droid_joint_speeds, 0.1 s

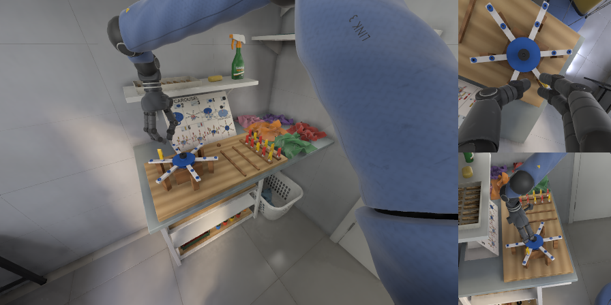R joints 130 -1 -119 83 -70 52 34, 731 151 204, -16 -2 -99, -72 69 10, 14, tips 0 -19 176, 15 18 178, -15 17 178. Torso joints 482. Base. Head -10 35. Camera 142 -15 515, 81 -14 -58, -17 -99 0

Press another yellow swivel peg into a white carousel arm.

[0.07, 0.37, -0.19, 0.30, 0.11, -0.15, -0.38, 0.91, 0.000, 0.000, 0.000, 0.000, 0.000, 0.000, 0.000, 0.000, 0.000, -0.007, 0.000, 0.000, 0.00, 0.00, 0.00]
